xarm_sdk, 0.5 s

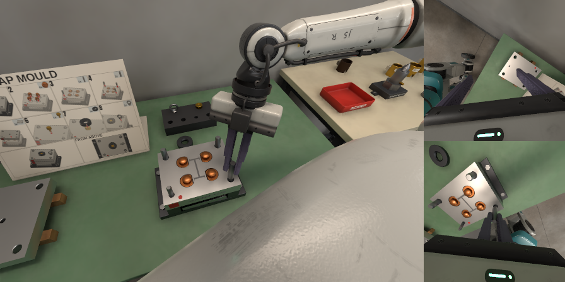R 296 -213 152, -16 25 -96, -84 -54 0, 15. L 370 330 271, 0 0 -100, 93 36 0, 128. Base. Head -34 50. Camera 133 -43 526, 53 -36 -77, -56 -83 0
right.set_servo_cartesian([295.8, -212.9, 152.0, 179.8, 17.1, -57.4])
right.set_gripper_position(98)
left.set_servo_cartesian([369.8, 330.4, 271.0, 179.8, 0.1, 111.3])
left.set_gripper_position(850)
base.move(0.0, 0.0, 0.0)
head.move(-34.3, 50.4)

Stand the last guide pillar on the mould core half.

right.set_servo_cartesian([295.1, -212.7, 123.6, 179.8, 17.1, -57.4])
right.set_gripper_position(0)
head.move(-34.2, 50.4)
